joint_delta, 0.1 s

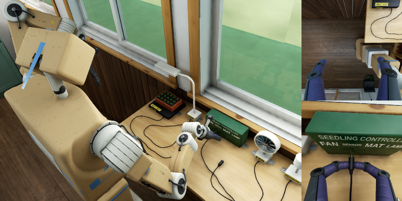R joints 19 14 -27 86 3 -60 119, 547 -236 36, 68 -3 -73, -4 -100 0, 8, tips 0 -14 129, 0 11 130. L joints -16 141 24 134 -52 32 -106, 278 343 296, 0 0 -100, 0 -100 0, 126, tips 0 75 146, 0 -74 147. Torso joints 651. Base. Camera -181 -715 1058, 46 59 -66, 71 -69 -13

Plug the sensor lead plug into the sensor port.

R514493505479494505498492t500506497i500489494 L500500500501500500500500 B500500500
